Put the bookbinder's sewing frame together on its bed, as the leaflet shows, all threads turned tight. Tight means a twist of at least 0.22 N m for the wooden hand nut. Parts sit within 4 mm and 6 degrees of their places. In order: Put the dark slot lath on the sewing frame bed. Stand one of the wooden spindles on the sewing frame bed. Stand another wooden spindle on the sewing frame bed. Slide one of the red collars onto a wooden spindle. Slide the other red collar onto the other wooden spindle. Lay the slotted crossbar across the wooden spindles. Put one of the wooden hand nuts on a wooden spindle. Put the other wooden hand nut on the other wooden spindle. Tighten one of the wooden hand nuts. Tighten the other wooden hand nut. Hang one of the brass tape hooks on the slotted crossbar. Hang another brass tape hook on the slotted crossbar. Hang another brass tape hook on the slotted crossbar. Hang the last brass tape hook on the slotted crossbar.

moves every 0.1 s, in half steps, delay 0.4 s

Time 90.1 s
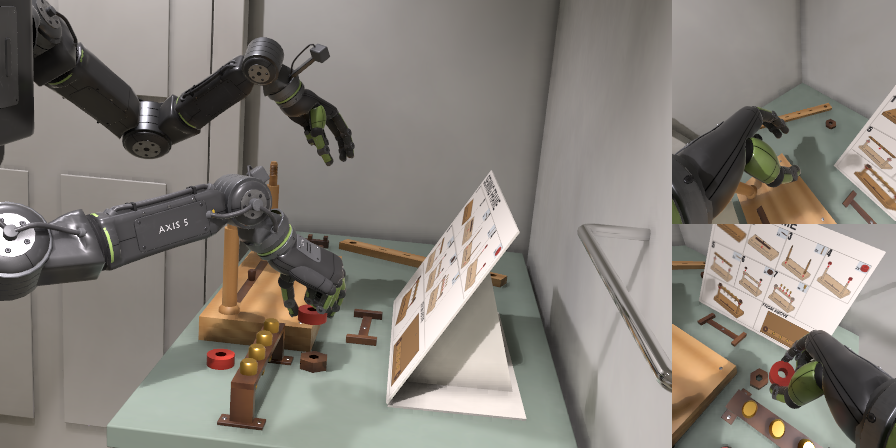C514 R493602551499593536600499505022t515521624i515571625m506544563r490543556l478542551e409568486 L503566646540590479452501412054t515487624i524419625m507419625r490459566l478461559e412562666

R466410559 L535502470502504504500
R458416559 L523502477
R444428557 L511500488
R428444554e515484532 L501498496500500500500
R418466544501498501500e504496522
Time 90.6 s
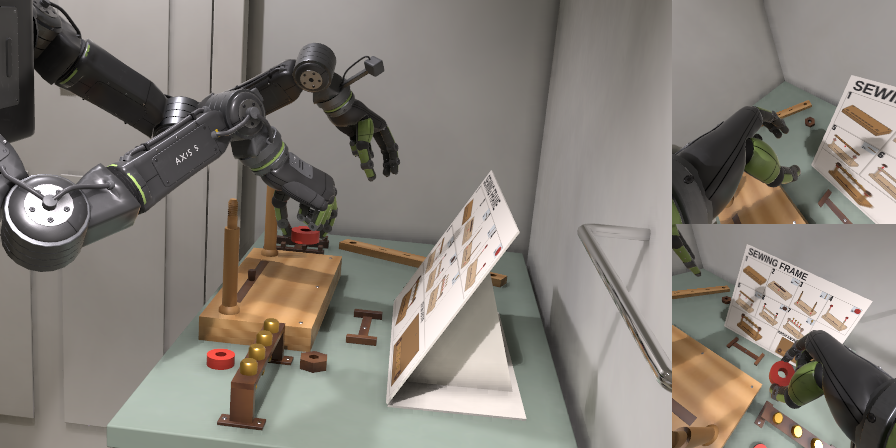C514 R489577567499593536600499505022t515521624i515571625m506544563r490543556l478542551e417561494 L522568632531593481447500415054t515487624i524419625m507419625r490459566l478461559e429557649

R416486535e500500508
R424506526e501500496
R443520516e496506496
R468526509e490514499
R486526504e490514499
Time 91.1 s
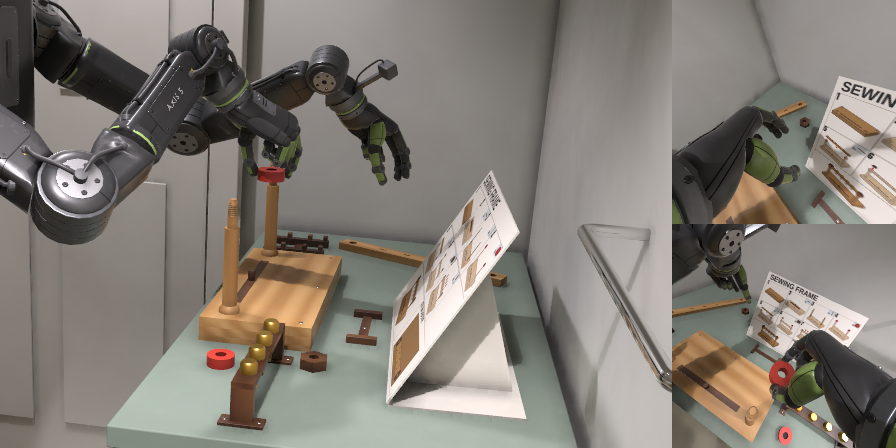C514 R472561582499593536600499506022t516521624i515571625m506544563r490543556l478542551e422557503 L525569630529594481446500416054t515487624i524419625m507419625r490459566l478461559e432555646

R494518500
hold
L497496497
hold
hold
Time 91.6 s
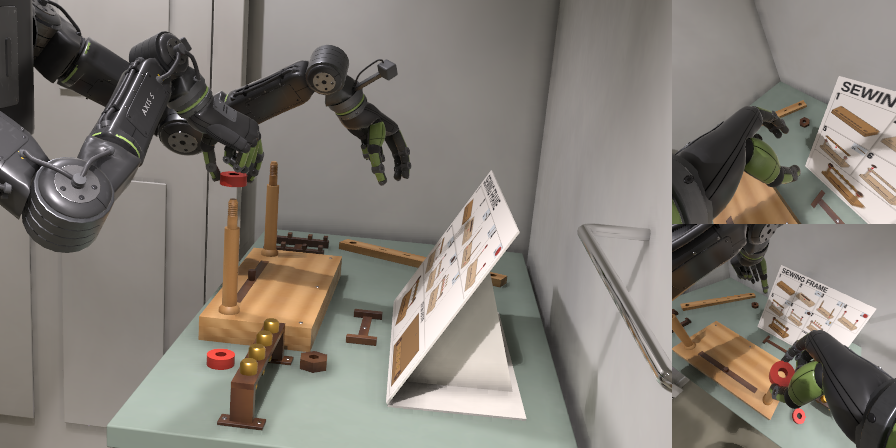C514 R459566587498593536600500506022t516521624i515571625m506544563r490543556l478542551e420560502 L525569630529594481446500416054t515487624i524419625m507419625r490459566l478461559e432555646

hold
R495504493500502497500
R494508492
R495508493501500499500
R497508497
R499508499
R501508499
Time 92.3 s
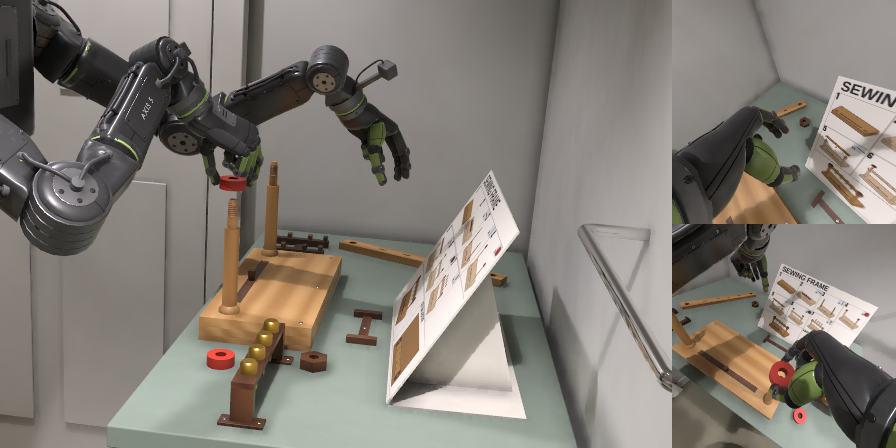C514 R459567586499593536600499505022t516521624i515571625m506544563r490543556l478542551e419561501 L525569630529594481446500416054t515487624i524419625m507419625r490459566l478461559e432555646

R503510497
R503510497
R500516497
R496522499
R494526497t500515497m500501500
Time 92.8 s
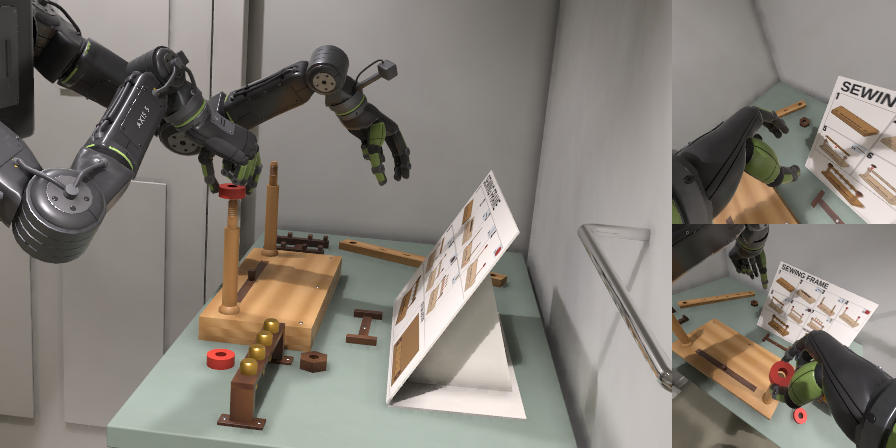C514 R460570586499593537600499506022t516521624i515571625m506544563r490543556l478542551e418562500 L525569630529594481446500416054t515487624i524419625m507419625r490459566l478461559e432555646

R497528497
R499528499
R499522499
R497514497
R497512497
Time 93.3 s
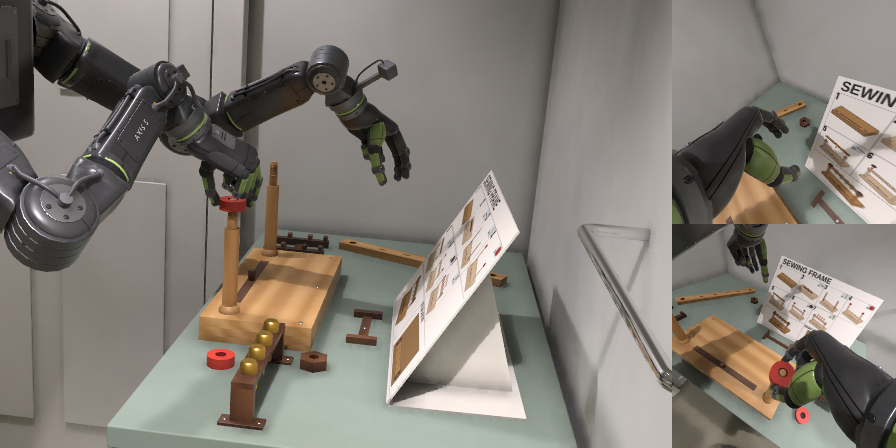C514 R460576585499593537600499506022t515521624i515571625m506545563r490543556l478542551e415565499 L525569630529594481446500416054t515487624i524419625m507419625r490459566l478461559e432555646

hold
hold
hold
hold
hold
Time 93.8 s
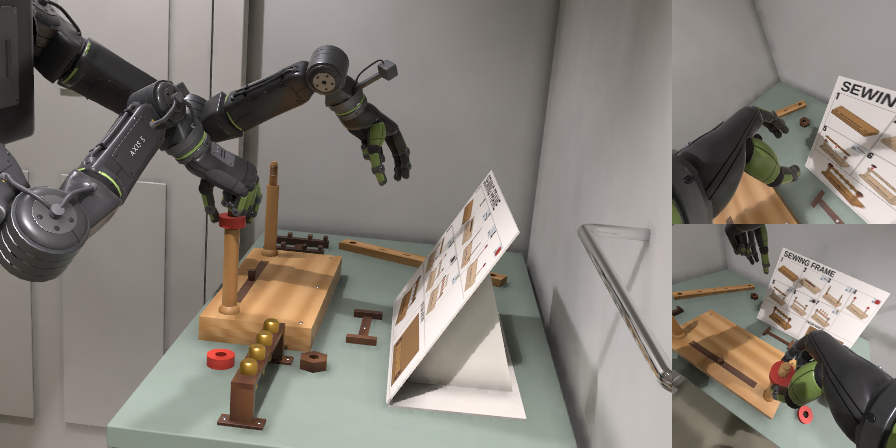C514 R460582585499593537600499506022t515521624i515571625m506545563r490543556l478542551e413567498 L525569630529594481446500416054t515487624i524419625m507419625r490459566l478461559e432555646

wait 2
Rt500508499i501493499
Rt500499500i500499500
Rt500498500i500502500
Rt500496500i500504500
Rt500490500i500511500m500499503r500499502l500499501
Ri500511500m500499506r500497503l501498505
Rm500500506r500499505l500499503
Rm500500506r500499503l501499505
Rm500499505r500500502l500500503
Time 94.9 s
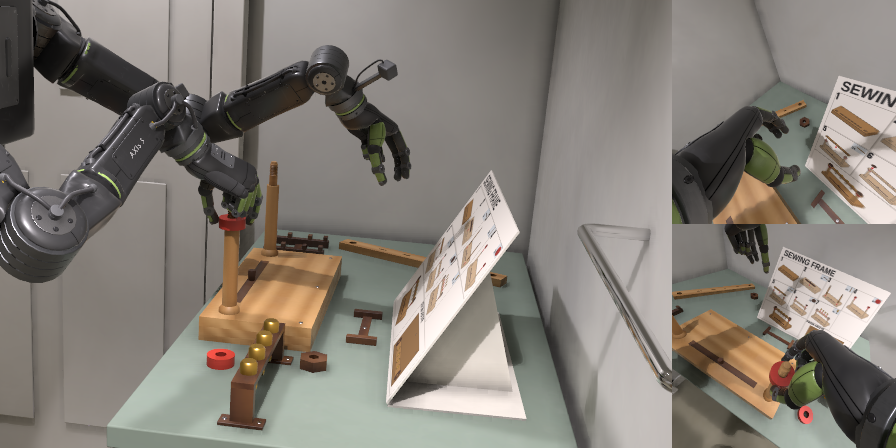C514 R460582585499593537600499506028t515517624i515575625m506545563r490543556l478542551e413567498 L525569630529594481446500416054t515487624i524419625m507419625r490459566l478461559e432555646

Rm500499504r500500502l500500502
R497488495r500500502l500500502
R497470489r500500502
R497456476500504500500r500500502
R496452462500508500500r500500502l501499501e513480479
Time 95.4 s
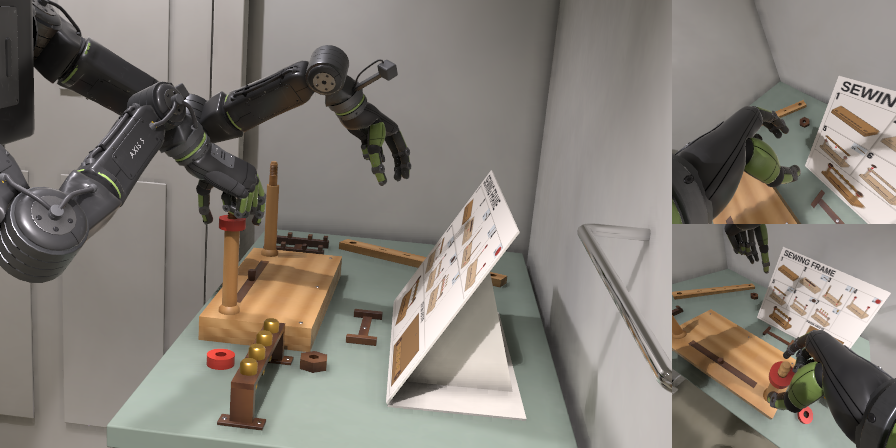C514 R460582585499593537600499506040t515509624i515584625m506544572r490541561l478540557e413567498 L525569630529594481446500416054t515487624i524419625m507419625r490459566l478461559e432555646

R493480451500516500500r500500502
R491528444499530501500
R488566438499538501500
R488576438499540501500
R488578438499542501500
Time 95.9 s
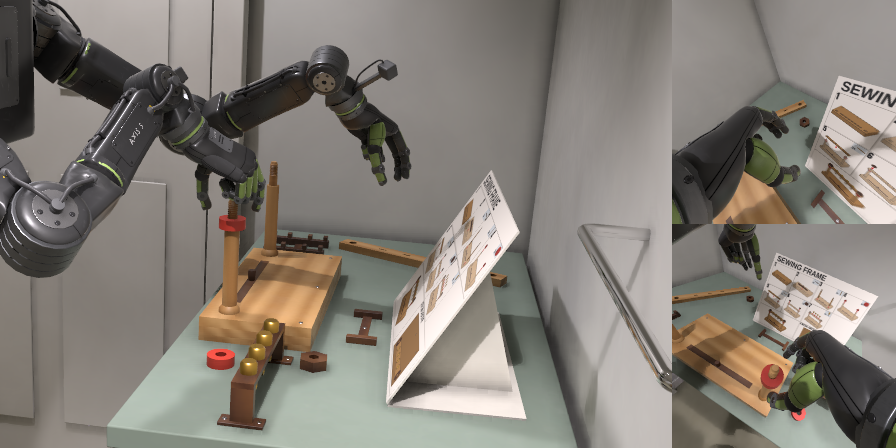C514 R460573579501593537600498501040t515509624i515584625m506544574r490541565l479540559e415565494 L525569630529594481446500416054t515487624i524419625m507419625r490459566l478461559e432555646

R488578441499542501500e452532479
R488576444497538500500e456528480
R490570448497534500500e458526487
R492564458499530501500e466522493
R497556473500522500500
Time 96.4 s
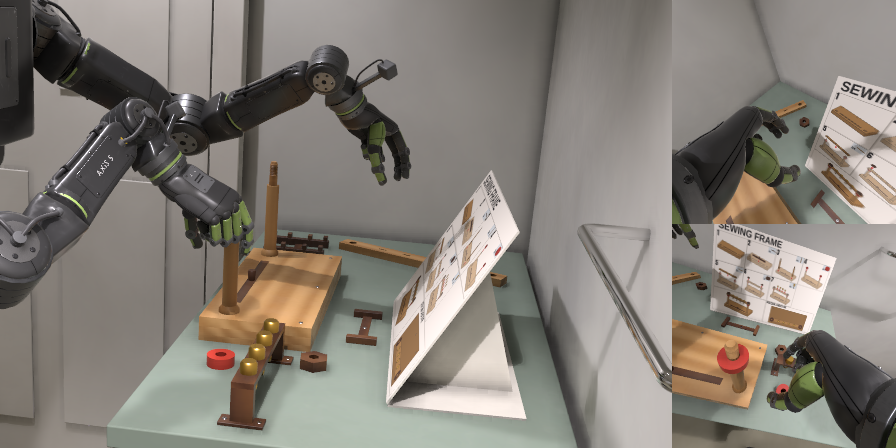C514 R458590564511593534595500469040t515509624i515585625m506544574r490541565l479539559e404574489 L525569629529594481446500416054t515487624i524419625m507419625r490459566l478461559e432555646

R501548487500514500500
R503534497
R503520503
hold
hold
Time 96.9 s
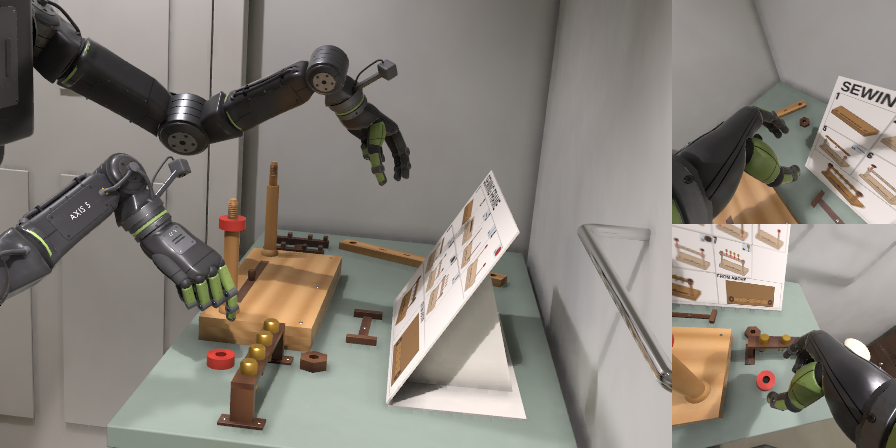C514 R457609552520594529582500442040t515509624i515585625m506544574r490541565l479539559e394580485 L525569629529594481446500416054t515487624i524419625m507419625r490459566l478461559e432555646

hold
R500512503
R505526507
R508536509499500499500
R509538511
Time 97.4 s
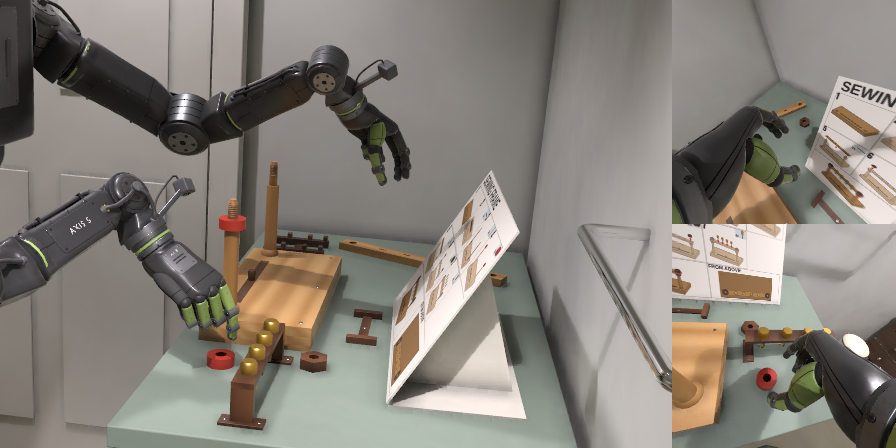C514 R457614552521594528580500440040t515509624i515585625m506544574r490541565l479539559e392582487 L525569630529594481446500416054t515487624i524419625m507419625r490459566l478461559e432555646

R506534508e502502510
R505528507t500505500i500495500e505500507
R503520505i500496500
R502514504i500496500
Rt500504500i500495500
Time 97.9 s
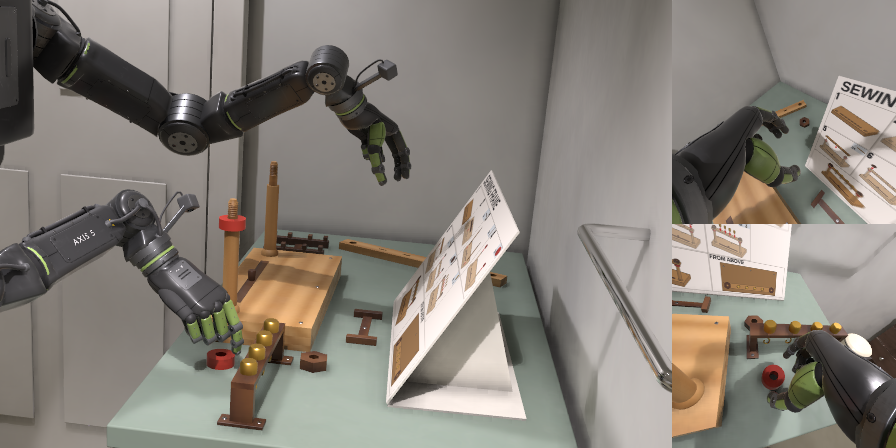C514 R459623555521594527580500440040t515509624i515585625m506544574r490541565l479539559e391583490 L525569630529594481446500416054t515487624i524419625m507419625r490459566l478461559e432555646

Rt501510499i501490499m500500498r500500498l500500498
Rt500502500i500497500m500500501r500500501l501500500
Rt501507499i501493499m500500499r500500499l500500499
Rt500500501i500498500m500500501r500500501l500500501
Rt500507499i500493499m500500499r500500499l500500499
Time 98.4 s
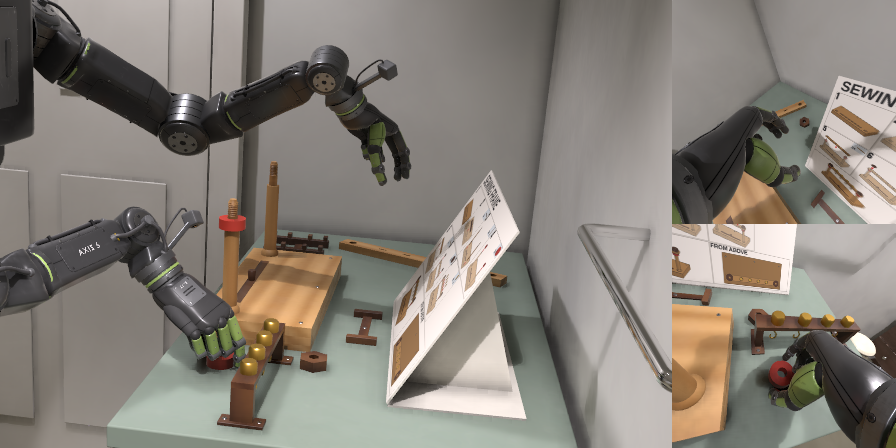C514 R460627556521594527580499440032t515514624i515579625m506544574r490541565l479539559e392583491 L525569630529594481446500416054t515487624i524419625m507419625r490459566l478461559e432555646

Rt501512498i501488498m500500497r500500497l500500497
Rt501514497i501487497l501500497
Rt501515497i502485497m500500497r500500497l501501497
Rm500500497r500500497l501501498
Rm500500497l500500498
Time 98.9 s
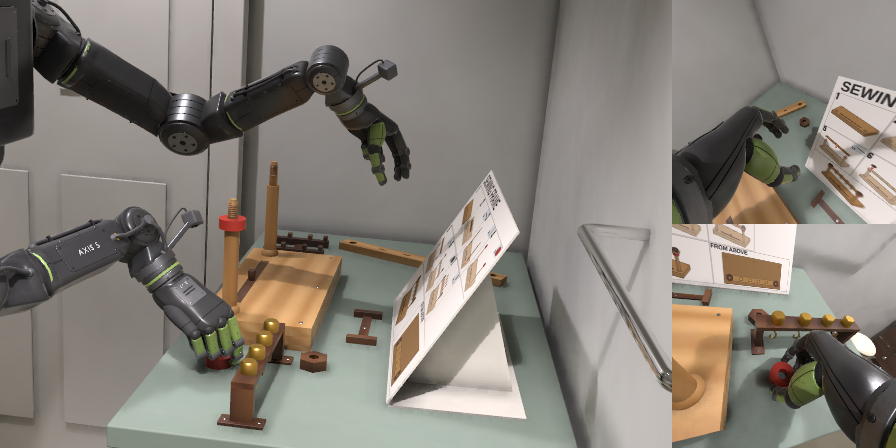C514 R460627556521594527580499440023t515520624i515572625m506543573r490541565l479539559e391583491 L525569630529594481446500416054t515487624i524419625m507419625r490459566l478461559e432555646

Ri501486497m500500497r500500497l500500498
Rt500510498i500491498m500500497l500500498
R499494499t500501500i499499500m500500497r500501498l500501498
R497478497501498499500t500500501i500500501m500501498
R497458497t499493502i499506502m500500509r500500508l500499507
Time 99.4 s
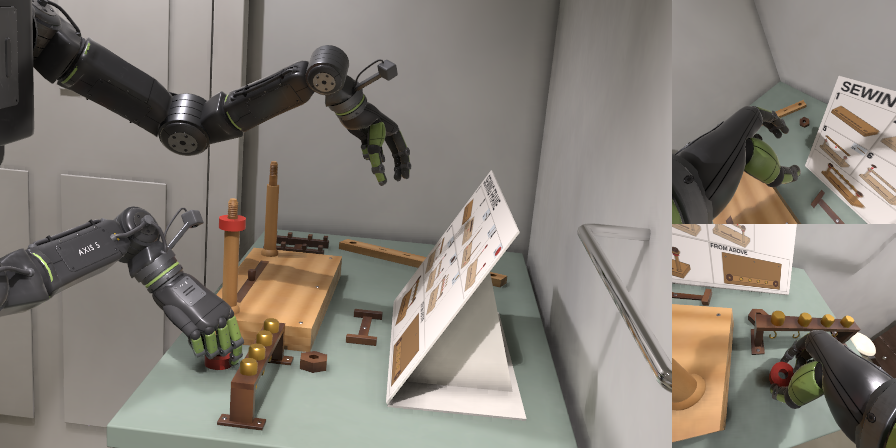C514 R460627556521594527580499440019t515522624i516570625m506544567r490540560l479540554e391583491 L525569630529594481446500416054t515487624i524419625m507419625r490459566l478461559e432555646

R497466497501498499500t500496502
Ri499504501
hold
R499498499t500497500i500503500
Rt500486500i500514500
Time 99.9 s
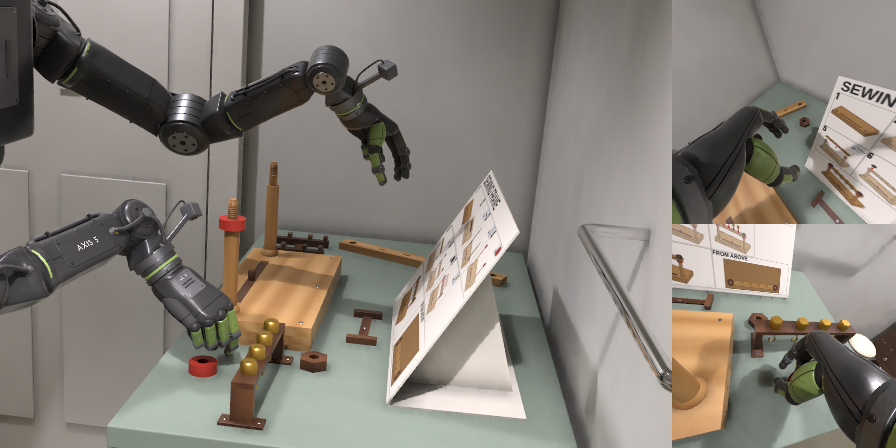C514 R460621556522593528581499441010t515528623i516564625m506543570r491540562l479539556e392583490 L525569630529594481446500416054t515487624i524419625m507419625r490459566l478461559e432555646

Rt500483500i500517500
hold
hold
hold
hold
